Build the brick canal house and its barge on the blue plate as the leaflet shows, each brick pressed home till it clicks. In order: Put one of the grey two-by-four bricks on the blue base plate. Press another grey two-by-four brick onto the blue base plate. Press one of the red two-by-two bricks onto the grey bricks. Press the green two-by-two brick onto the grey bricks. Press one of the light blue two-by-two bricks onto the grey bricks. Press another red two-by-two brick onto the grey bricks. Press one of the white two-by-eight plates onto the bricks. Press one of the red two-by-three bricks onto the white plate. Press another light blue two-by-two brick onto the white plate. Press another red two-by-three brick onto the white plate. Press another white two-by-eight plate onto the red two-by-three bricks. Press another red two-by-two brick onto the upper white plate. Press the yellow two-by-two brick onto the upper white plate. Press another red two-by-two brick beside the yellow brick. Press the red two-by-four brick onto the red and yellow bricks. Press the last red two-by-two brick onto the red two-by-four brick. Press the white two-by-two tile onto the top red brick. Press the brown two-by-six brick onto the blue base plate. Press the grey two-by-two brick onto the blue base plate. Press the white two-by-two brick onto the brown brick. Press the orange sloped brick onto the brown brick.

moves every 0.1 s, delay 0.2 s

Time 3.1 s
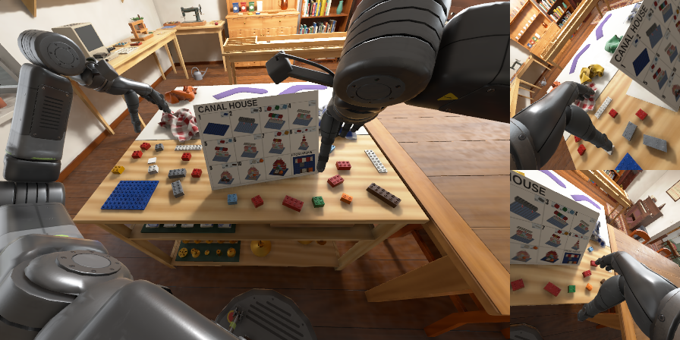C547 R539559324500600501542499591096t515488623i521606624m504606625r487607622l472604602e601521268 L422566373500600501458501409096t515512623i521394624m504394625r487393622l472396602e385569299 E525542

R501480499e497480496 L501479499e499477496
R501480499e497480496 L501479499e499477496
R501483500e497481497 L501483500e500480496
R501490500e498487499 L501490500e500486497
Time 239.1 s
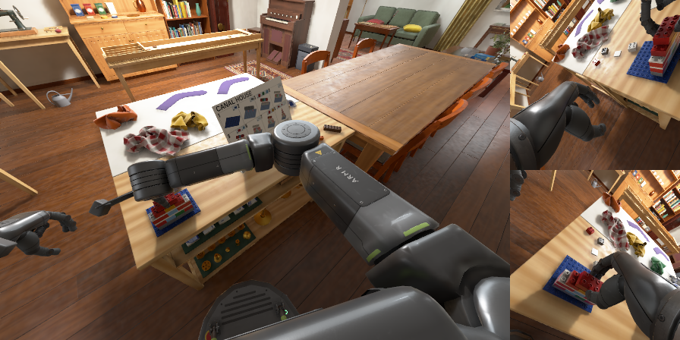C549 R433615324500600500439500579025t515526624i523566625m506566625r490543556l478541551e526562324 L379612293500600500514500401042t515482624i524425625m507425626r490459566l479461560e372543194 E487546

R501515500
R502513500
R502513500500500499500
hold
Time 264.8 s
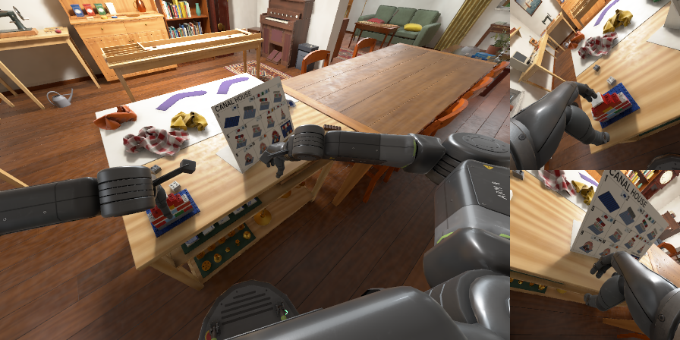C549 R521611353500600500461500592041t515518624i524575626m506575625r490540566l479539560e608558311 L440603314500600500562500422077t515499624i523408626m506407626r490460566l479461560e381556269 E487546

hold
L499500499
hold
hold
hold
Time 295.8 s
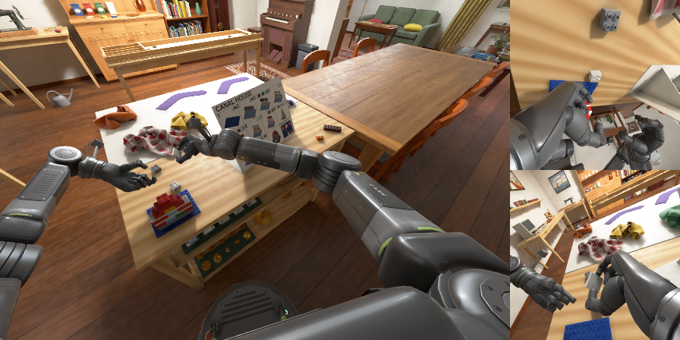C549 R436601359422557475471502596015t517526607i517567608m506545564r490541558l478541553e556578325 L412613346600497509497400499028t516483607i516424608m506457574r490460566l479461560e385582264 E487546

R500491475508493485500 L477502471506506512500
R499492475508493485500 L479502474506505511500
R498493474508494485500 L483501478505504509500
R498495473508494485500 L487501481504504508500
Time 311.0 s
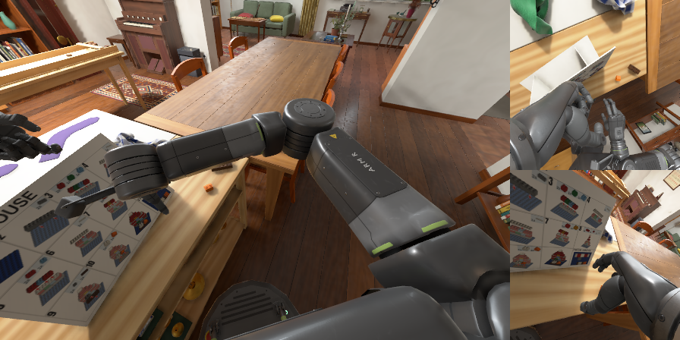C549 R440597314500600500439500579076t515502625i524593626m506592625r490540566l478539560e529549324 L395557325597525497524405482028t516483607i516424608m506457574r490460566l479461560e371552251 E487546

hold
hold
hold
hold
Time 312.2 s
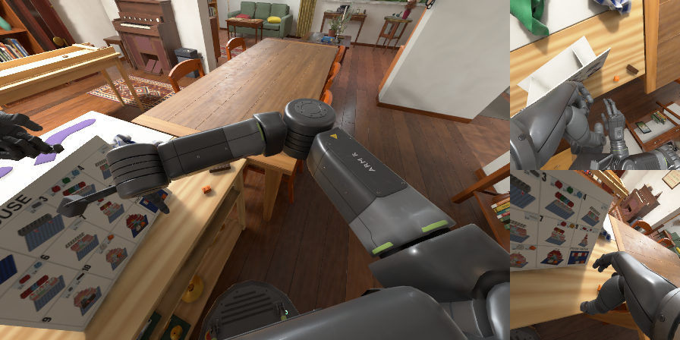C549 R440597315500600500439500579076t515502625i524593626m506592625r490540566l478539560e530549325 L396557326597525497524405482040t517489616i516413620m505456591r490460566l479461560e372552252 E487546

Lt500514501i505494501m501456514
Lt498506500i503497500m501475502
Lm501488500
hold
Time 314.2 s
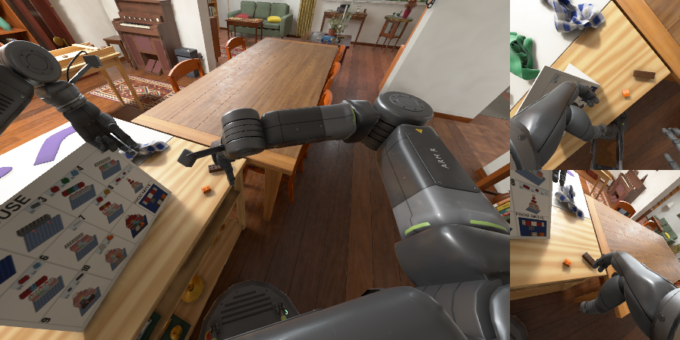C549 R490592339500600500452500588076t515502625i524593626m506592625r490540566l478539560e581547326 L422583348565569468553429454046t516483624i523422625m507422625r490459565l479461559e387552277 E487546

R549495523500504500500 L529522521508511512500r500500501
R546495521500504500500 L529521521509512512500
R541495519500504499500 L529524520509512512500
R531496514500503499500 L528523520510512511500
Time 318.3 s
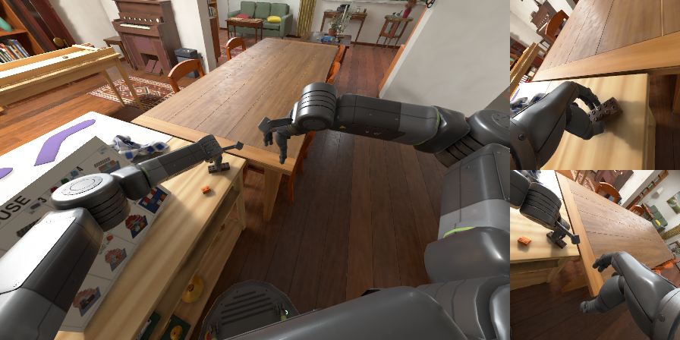C549 R520589354500600500461500592076t515502625i524593626m506592625r490540566l478539560e606547312 L463640383500600500528500404029t515477624i524433626m507433626r490460566l479461559e423574297 E487546

Lt503468489i498514495m499514494r500500497
Lt504465486i498517494m499516492r500500497l501500497
L499497499t504465486i498519494m499518492r500500497
L499488499r500500497l501499498
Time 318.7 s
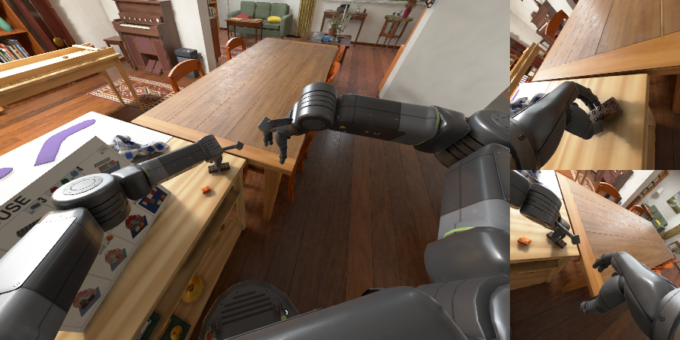C549 R520589354500600500461500592076t515502625i524593626m506592625r490540566l478539560e606547312 L463640383500600500528500404026t515474624i523434625m506434625r490460563l479461557e423574297 E487546

L498476498r500500497l501499498
L495464492500501500500r500500497l500500498
L491455485500502500500l500500498e473478495
L486453477500503500500r500499497l500500498e466475491
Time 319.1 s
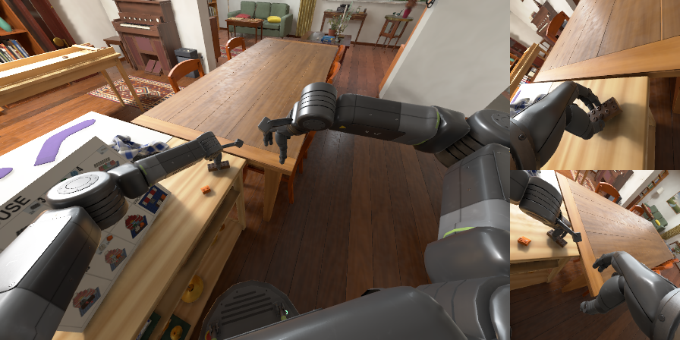C549 R520589354500600500461500592076t515502625i524593626m506592625r490540566l478539560e606547312 L463631382500600500528500404026t515474624i524434625m505434625r490460560l479460554e419570297 E487546

L483454473500503500500e464476487
L481456470500504499500i497519493l500499498
L481456469499504499500
L480457468499504500500t503465486r499499499
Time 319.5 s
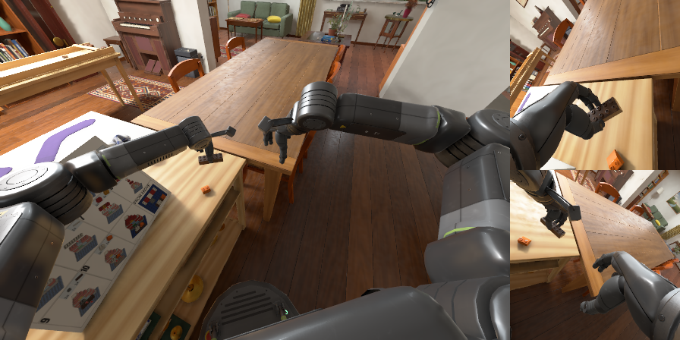C549 R520589353500600500461500592076t515502625i524593626m506592625r490540566l478539560e607547312 L457614373500600501524501403026t515474624i524434625m505434625r490459557l479460552e405560291 E487546

L481457469500504500500
L480457469500504500500e473478478
L480458469499504500500r500499499l500499499e475478477
L481458469499504500500e477480476
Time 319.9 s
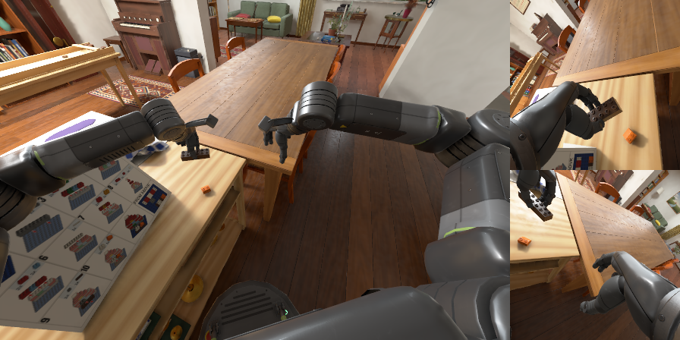C549 R520589354500600500461500592076t515502625i524593626m506592625r490540566l478539560e607547312 L449596360500600501518501402025t515474624i523434625m505434625r490458556l478459551e392552282 E487546

L481458468499504500500
L480457468499504500500
L481458469499505500500
L482460471499504500500
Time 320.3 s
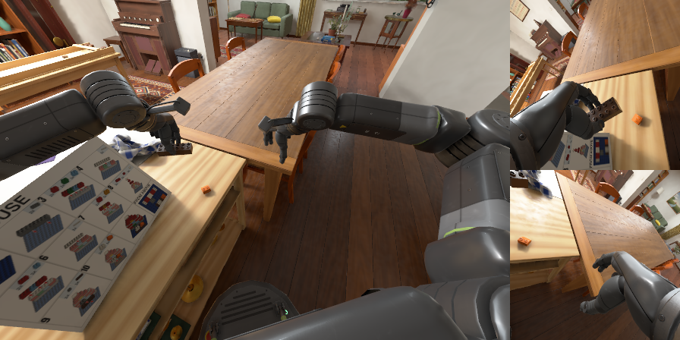C549 R520589354500600500461500592076t515502625i524593626m506592625r490540566l478539560e607547312 L440576346500600501512501401025t515474624i523434625m505434625r490457556l478458550e382544272 E487546

L484463473500504500500
L487471479
L491479485499502500500
L496489492499501500500
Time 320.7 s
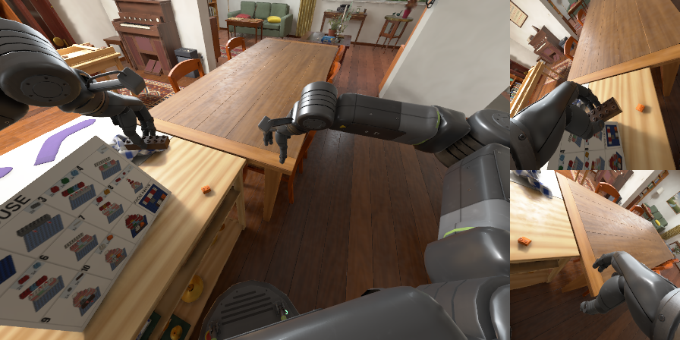C549 R520589354500600500461500592076t515502625i524593626m506592625r490540566l478539560e607547312 L433562335500600501506501400025t515474624i523434625m505434625r490457556l478458550e377540263 E487546

L499496497
hold
hold
hold
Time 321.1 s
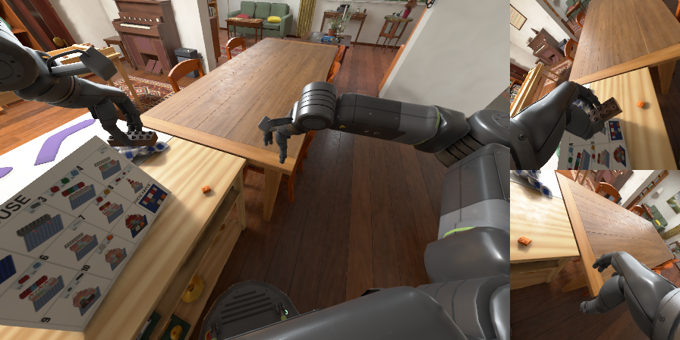C549 R520589354500600500461500592076t515502625i524593626m506592625r490540566l478539560e607547312 L432559333500600500505500400025t515474624i523434625m505434625r490457556l478458550e376539261 E487546

hold
L501499499
hold
L501499499
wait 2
B498502501
B491507504
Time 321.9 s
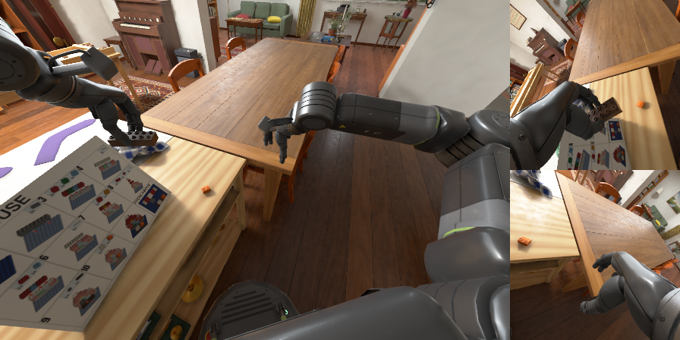C549 R520589354500600500461500592076t515502625i524593626m506592625r490540566l478539560e607547312 L432559333500600500505500400025t515474624i523434625m505434625r490457556l478458550e377539262 E487546

B482515508
B473523512
B464530515
B458535518
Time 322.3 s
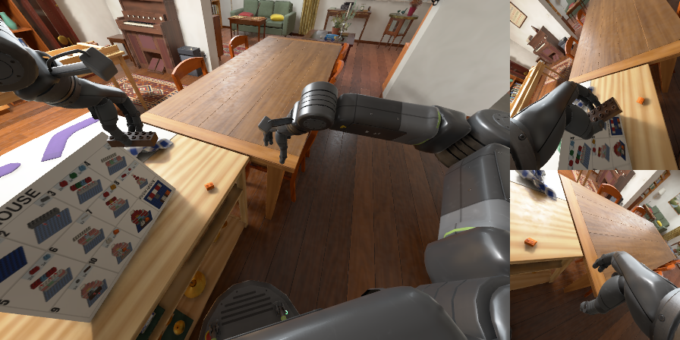C549 R519589352500600500461500592076t515502625i524593626m506592625r490540566l478539560e608547312 L432559332500600500505500400025t515474624i523434625m505434625r490457556l478458550e377539262 E487546

B454538520
B452540521
B451540521
B453539520
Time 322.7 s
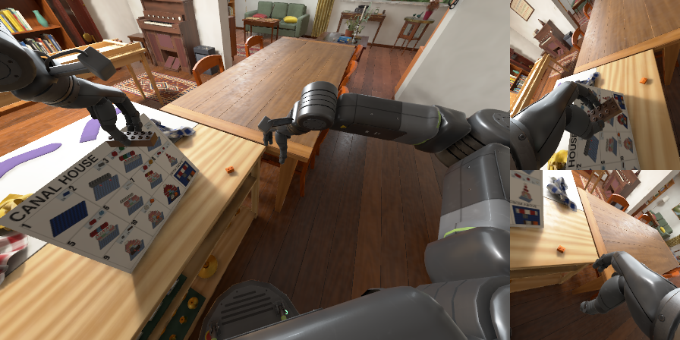C549 R520589354500600500461500592076t515502625i524593626m506592625r490540566l478539560e609547314 L432559333500600500505500400025t515474624i523434625m505434625r490457556l478458550e378539266 E487546

B457536519
B461532517
B469525514
B477519510
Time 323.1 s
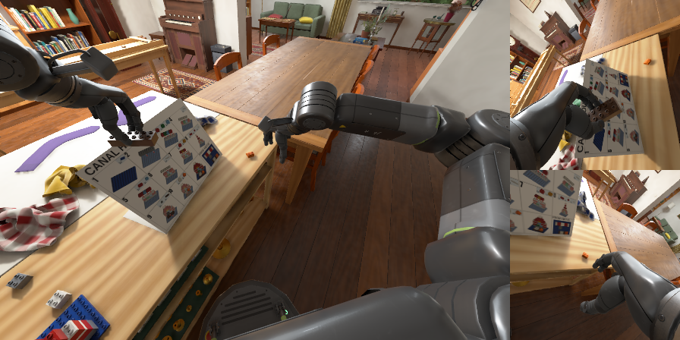C549 R520589354500600500461500592076t515502625i524593626m506592625r490540566l478539560e608547313 L432559334500600500505500400025t515474624i523434625m505434625r490457556l478458550e377539263 E487546

B486512506
B494505502
B495506503
B489514506
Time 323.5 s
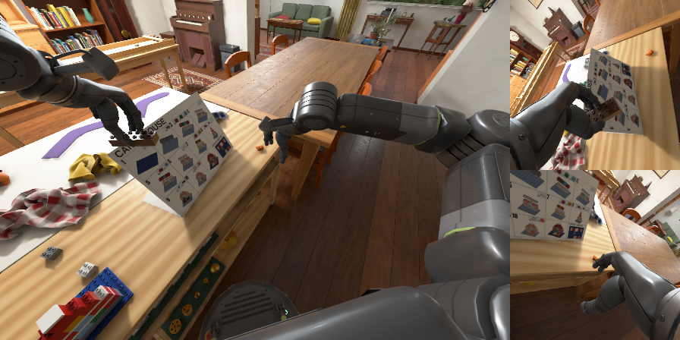C549 R520589354500600500461500592076t515502625i524593626m506592625r490540566l478539560e608548314 L433559334500600500505500400025t515474624i523434625m505434625r490457556l478458550e377539263 E487546

B479524510
B471533514
B465540517
B461544519
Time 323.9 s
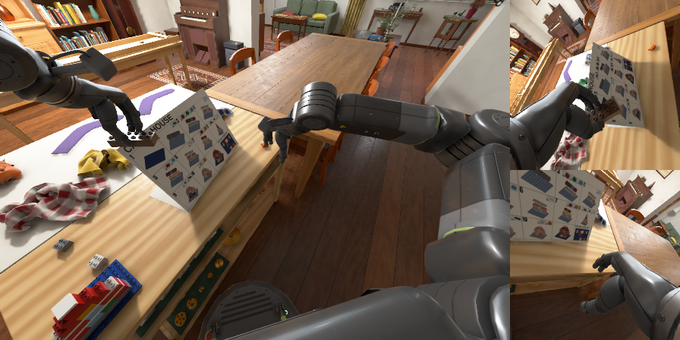C549 R519589352500600499461500592076t515502625i524593626m506592625r490540566l478539560e605547310 L432559332500600499505500400025t515474624i523434625m505434625r490457556l478458550e375539259 E487546

B458547520
B458548521
B460546520
B462544519
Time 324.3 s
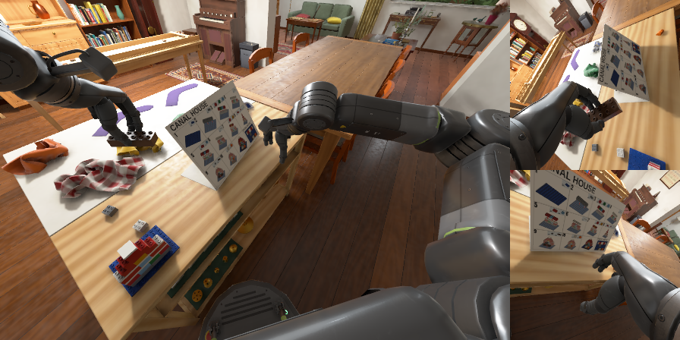C549 R520589354500600500461500592076t515502625i524593626m506592625r490540566l478539560e610547314 L432559333500600500505500400025t515474624i523434625m505434625r490457556l478458550e379539265 E487546

B465539517
B471532514
B478525511
B486516507
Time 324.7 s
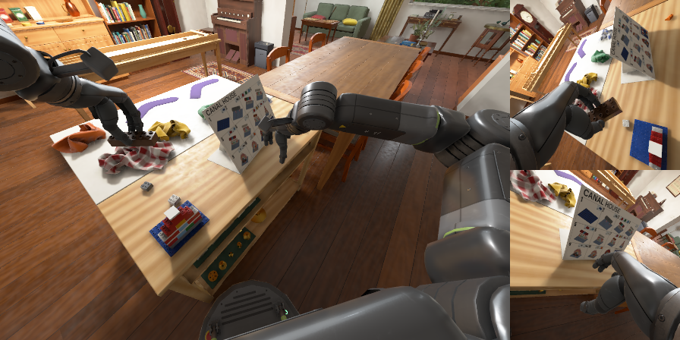C549 R520589354500600500461500592076t515502625i524593626m506592625r490540566l478539560e609547315 L433559334500600500505500400025t515474624i523434625m505434625r490457556l478458550e379539265 E487546

B494507503
hold
L502500503
hold
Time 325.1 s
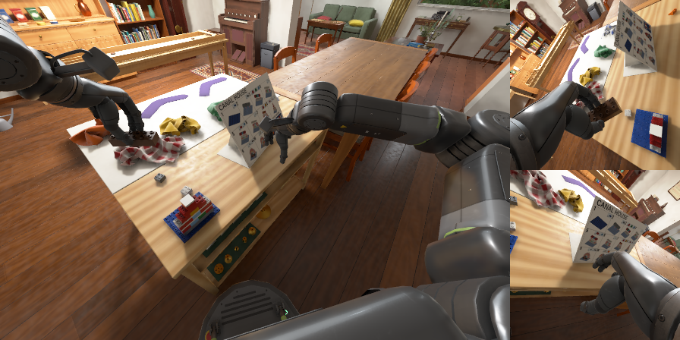C549 R520589354500600500461500592076t515502625i524593626m506592625r490540566l478539560e608548313 L433559334500600500505500400025t515474624i523434625m505434625r490457556l478458550e377539263 E487546

Lt502465486i498520493m500517493r500499500
hold
hold
hold
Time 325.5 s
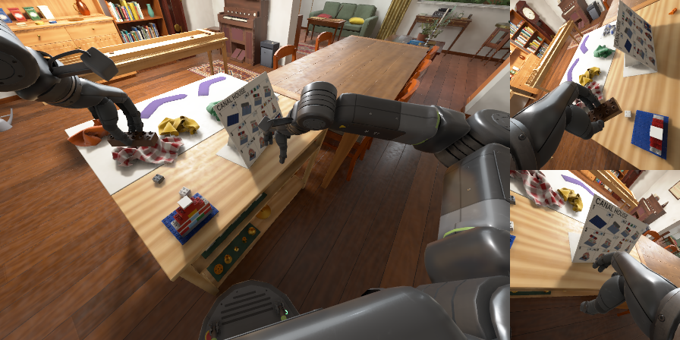C549 R520589354500600500461500592076t515502625i524593626m506592625r490540566l478539560e607547312 L432559333500600500505500400025t513474624i524435625m506434625r490457556l478458550e377539262 E487546

hold
Lt506465486
hold
E506501
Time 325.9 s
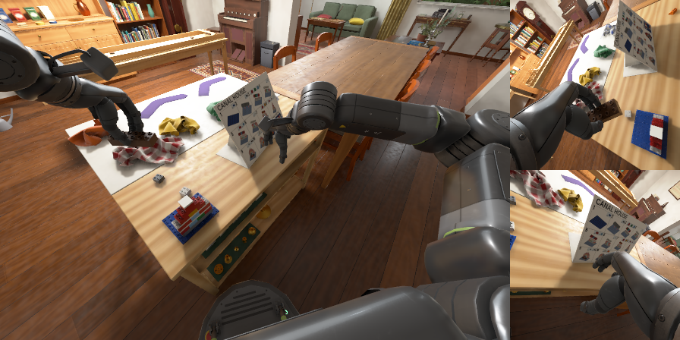C549 R520589354500600500461500592076t515502625i524593626m506592625r490540566l478539560e607547312 L432559333500600500505500400025t512474624i524435625m506433625r490457556l478458550e376539262 E487546

E524503
E544505
Lt507465486i496519493 E551506
E538505
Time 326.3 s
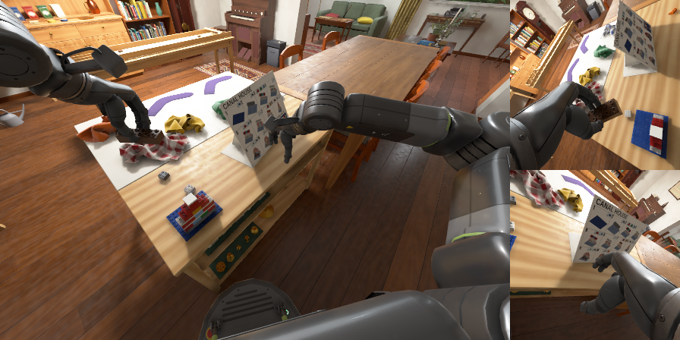C550 R530589352500600500469500595076t515502625i524593626m506592625r490540566l478539560e613547304 L441559339500600500497500400025t512474624i524435625m506433625r490457556l478458550e379539272 E491547

hold
hold
hold
hold
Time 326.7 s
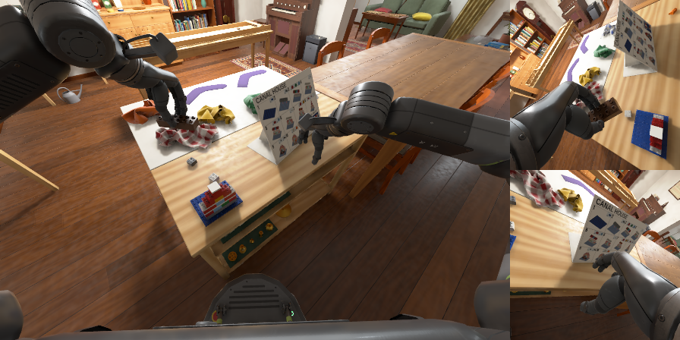C551 R545589348500600500481500598076t515502625i524593626m506592625r490540566l478539560e621547289 L455559346500600500484500401025t514475624i522434625m506434625r490457556l478458550e385538288 E499548

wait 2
L500503498500504500500
L500507498500508500500
L500513498500513500500
L500517498500517500500
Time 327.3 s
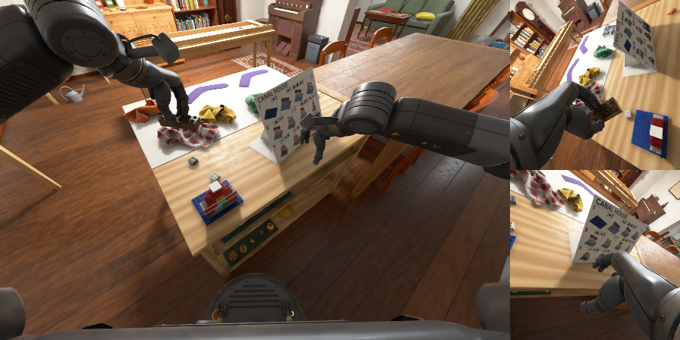C551 R545589348500600500481500598076t515502625i524593626m506592625r490540566l478539560e621547289 L455560346500600500480500402025t514475624i522434625m506434625r490457556l478458550e385540288 E499548

L500519497500519500500
L500519497500519499500
L500519497501519499500
L500519498501518500500
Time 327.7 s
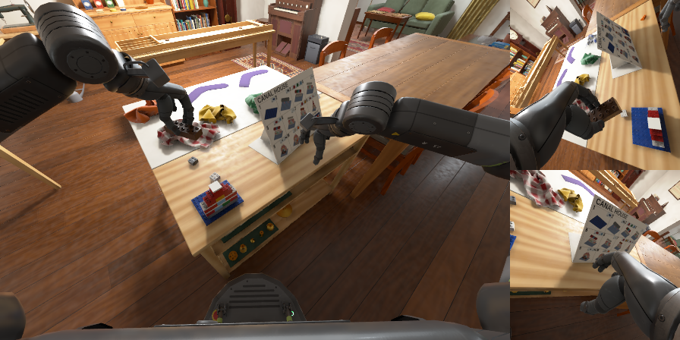C551 R545589348500600500481500598076t515502625i524593626m506592625r490540566l478539560e621547289 L456569346500600500453500411025t514475624i522434625m506434625r490457556l478458550e381546284 E499548

L501519498500519500500
L501520498500519500500
L500519497500519500500
L500519497500519500500
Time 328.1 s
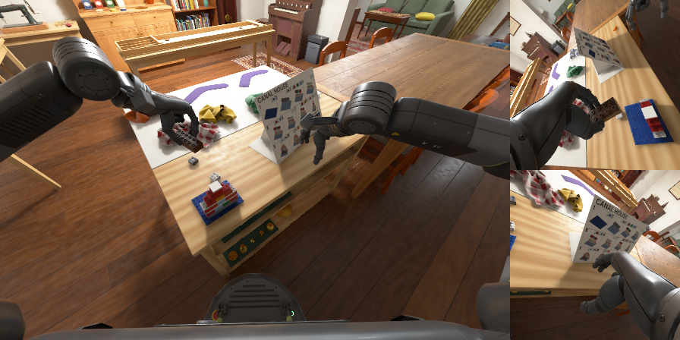C551 R545589348500600500481500598076t515502625i524593626m506592625r490540566l478539560e621547289 L456576345500600500433500425025t514475624i522434625m506434625r490457556l478458550e380551282 E499548

L500519498500519500500e500507500
L501520498500519500500
L501519497500519500500
L501519497500519500500
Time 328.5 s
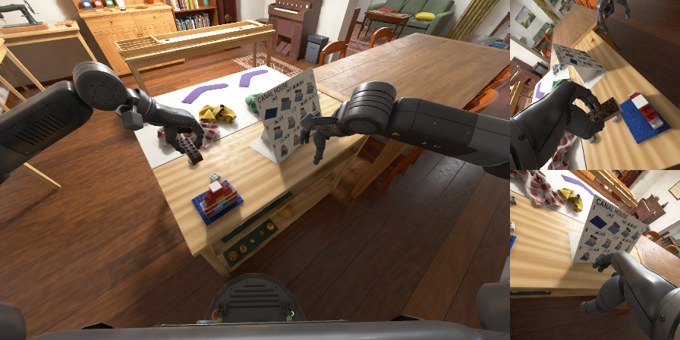C551 R545588348500600500481500598076t515502625i524593626m506592625r490540566l478539560e621547289 L456585345500600500415500447025t514475624i522434625m506434625r490457556l478458550e380554282 E499548

L500519497500519500500
L500519497500519500500
L501519498500519500500
L501520498500519500500
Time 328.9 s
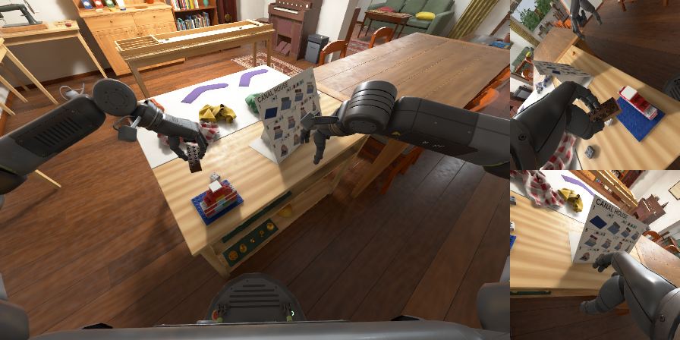C551 R545588348500600500481500598076t515502625i524593626m506592625r490540566l478539560e621547289 L456593344500600500404500472025t514475624i522434625m506434625r490457556l478458550e382559284 E499548

L501520498500520500500
L500519498501520500500
L500519497501519500500
L500519497500519500500
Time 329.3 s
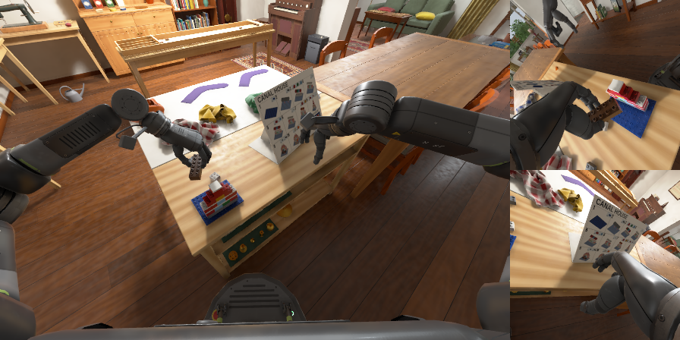C551 R545588348500600500481500598076t515502625i524593626m506592625r490540566l478539560e621547289 L456602343500600500400500501025t514475624i522434625m506434625r490457556l478458550e386564288 E499548

L501520498500519500500e512506511
L501519498500519500500
L500519498500519501500
L500520498500519501500
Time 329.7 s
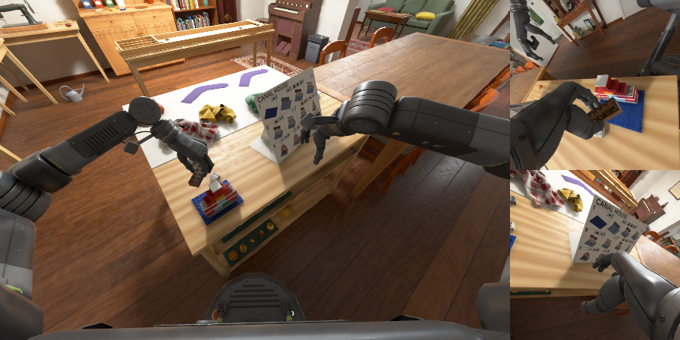C551 R545588348500600500481500598076t515502625i524593626m506592625r490540566l478539560e621547289 L456611343500600500404500528025t514475624i522434625m506434625r490457556l478458550e390567292 E499548

L501520498500519500500
L501519497500519500500
L500519498500519500500
L500520498500519500500t504465486i499519493
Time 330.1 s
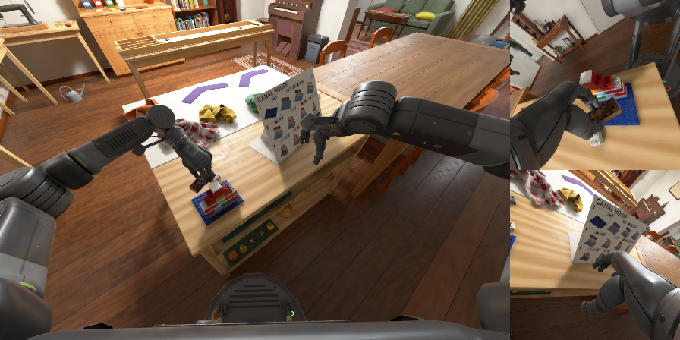C551 R545588347500600500481500598076t515502625i524593626m506592625r490540566l478539560e621547289 L457620342500600500416500554025t514475624i522434625m506434625r490457556l478458550e396571296 E499548

L500520498500518500500
L500518498501515500500
L500516498501510501500
L500514498e506502503
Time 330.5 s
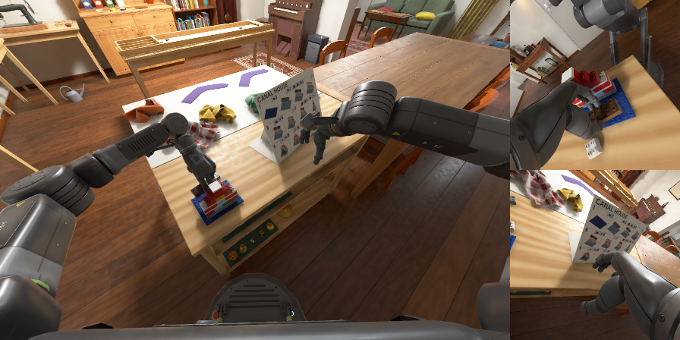C551 R545588347500600500481500598076t515502625i524593626m506592625r490540566l478539560e621547288 L457629342500600500433501575025t514475624i524435625m506434625r490457556l478458550e403574299 E499548

L500509499500501500500
L500504500
hold
hold
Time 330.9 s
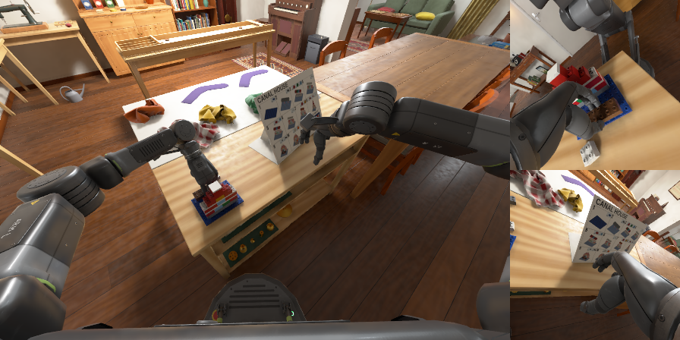C551 R545589348500600500481500598076t515502625i524593626m506592625r490540566l478539560e621547289 L457635342500600500438500579025t514475624i524435625m506434625r490457556l478458550e404576300 E499548

hold
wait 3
L499501499
L499502499500499500500
L499503499
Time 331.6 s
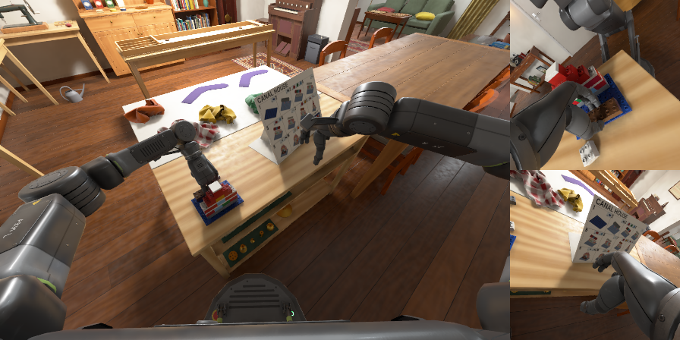C551 R545589348500600500481500598076t515502625i524593626m506592625r490540566l478539560e621547289 L457635342500600500438500579025t514475624i524435625m506434625r490457556l478458550e404576300 E499548

L500502499
L500502500
L499501500
L499501499
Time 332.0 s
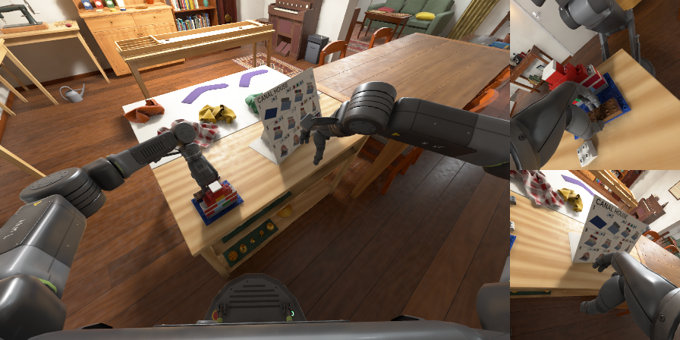C551 R545589348500600500481500598076t515502625i524593626m506592625r490540566l478539560e621547289 L457636342500600500437500578025t514475624i524435625m506434625r490457556l478458550e404576300 E499548

L500500497
L500500498
L501500499
hold
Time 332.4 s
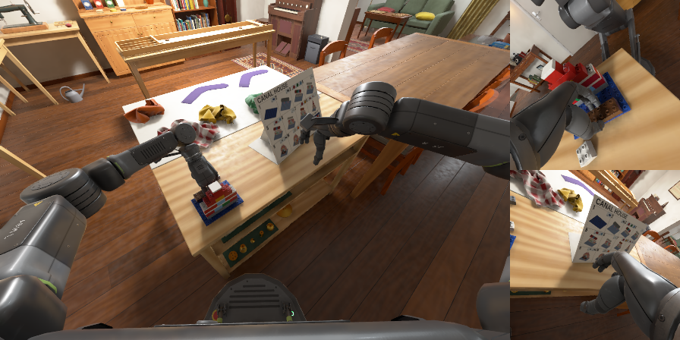C551 R545589348500600500481500598076t515502625i524593626m506592625r490540566l478539560e621547289 L457637341500600500437500578025t514475624i524435625m506434625r490457556l478458550e404577300 E499548

L500501500
L500502500
L500503499
hold
L499503500
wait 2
L500502499t502481495i498510497m500509497
L500501499t500499500i500501500m500501500
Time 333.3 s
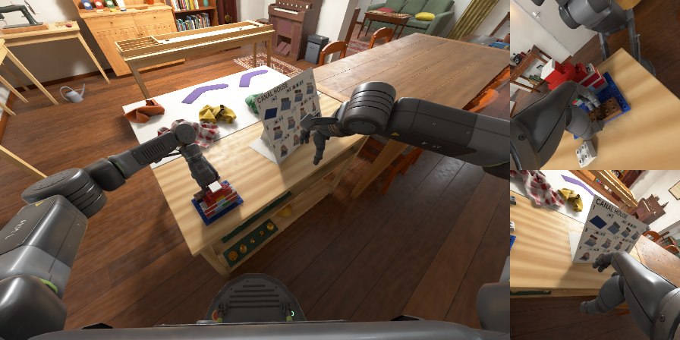C551 R545589348500600500481500598076t515502625i524593626m506592625r490540566l478539560e621547289 L457637342500600500437500578026t514475624i524435625m506434625r490457556l478458550e405577300 E499548

L499500499t500501500i500499500m500499500
L499498499t500501500i500498500m500498500
L498491500t500501500i500498500m500498500
L496484503t500502500i500498500m500498500
L491486510500501500500t500504500i500494500m500494500r500502504l500502503
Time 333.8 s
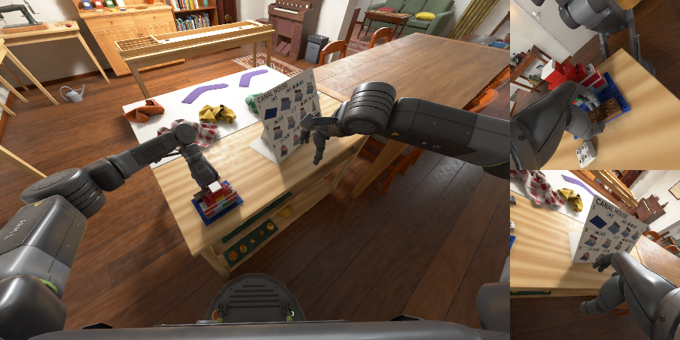C551 R545589348500600500481500598076t515502625i524593626m506592625r490540566l478539560e621547289 L456636341500600500437500578031t514477624i524432625m506431626r490457556l478458550e404576300 E499548

L487493516500502500500t501503500i500495500m500495500r500501503l500501503
L490500512500502500500t501501500i500497500m500497500r500502507l501502506
L496504505r500500504l501501503
L499509500501500501500r500500504
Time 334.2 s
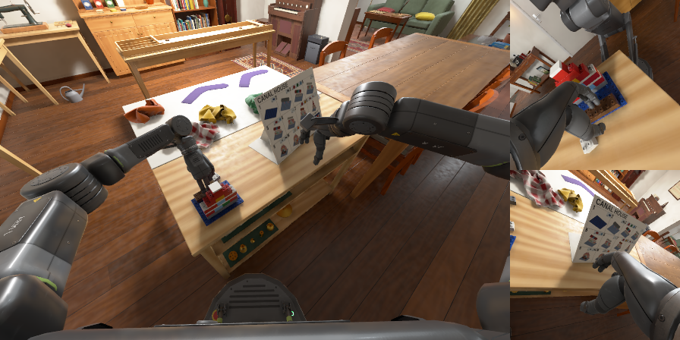C551 R545589348500600500481500598076t515502625i524593626m506592625r490540566l478539560e621547288 L452633347500600500439500579039t515480624i524427626m506426626r490459561l478460555e406574302 E499548

L499512500503500501500r500500502l500500502
L499515500503500502500r500500502
L499517500
L498519500502500503500r500501501l500500502
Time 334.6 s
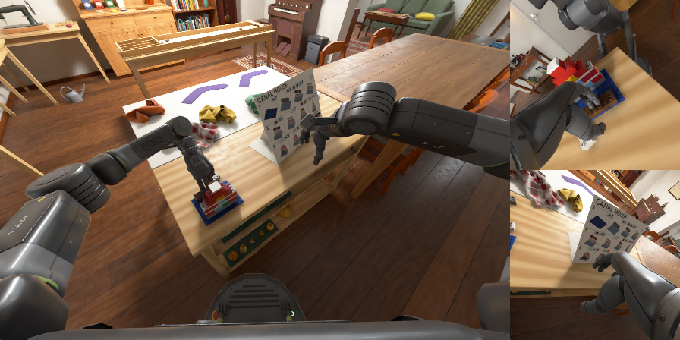C550 R545589348500600500482500598076t515502625i524593626m506592625r490540566l478539560e621547290 L452634348500600502439498580037t515480624i524429625m507428624r490459564l478461558e407575303 E499548

L498520500i500497501r500501501
Lr500501501
L497515500i500495501m499497503l501500501
L498508499500499501500m499496504r500500501e498499499
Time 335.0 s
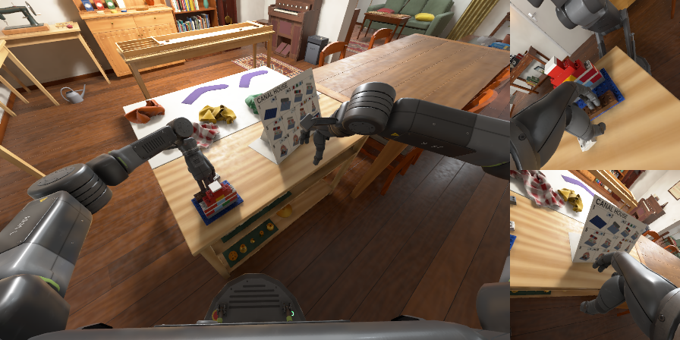C551 R545589348500600500481500598076t515502625i524593626m506592625r490540566l478539560e621547290 L452635348500600502440498580036t515480624i524430624m506429623r490460565l478461559e407576303 E499548

L499499498499499500500i500494502
L499493499499500500500m500495504
L499489500500500500500i500495501
L498490502i500499500m501498500
L496497503i500502499m500501498
